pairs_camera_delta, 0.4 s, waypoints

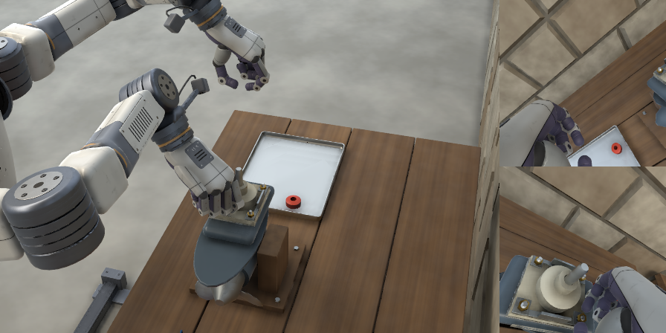R -57 73 1202, 2 78 62, 81 35 -47, 5, tips 18 33 107, 18 61 108, 6 44 75, -10 40 66, -21 39 60. L -14 -142 1346, 3 78 62, -95 -16 25, 5, tips 18 -33 106, 18 -61 107, 6 -43 74, -10 -40 66, -21 -39 60. Base. Camera 1012, -3 -78 -62

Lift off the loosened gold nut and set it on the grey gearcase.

R: position x=-1 y=-2 z=+0 rotation rx=+0.3 ry=+8.6 rz=+6.8 thumb thumb_x=+0 thumb_y=+1 thumb_z=-1 index index_x=+0 index_y=+0 index_z=+0 middle middle_x=-1 middle_y=+0 middle_z=+0 ring ring_x=+0 ring_y=+0 ring_z=+0 little little_x=+0 little_y=+0 little_z=+0 | L: position x=+0 y=+0 z=+0 rotation rx=+0.0 ry=+0.1 rz=+0.0 grip=+1 thumb thumb_x=+0 thumb_y=+0 thumb_z=+0 index index_x=+0 index_y=+0 index_z=+0 middle middle_x=+0 middle_y=+0 middle_z=+0 ring ring_x=+0 ring_y=+0 ring_z=+0 little little_x=+0 little_y=+0 little_z=+0 | base forward=+0 left=+0 turn_left=+0.0
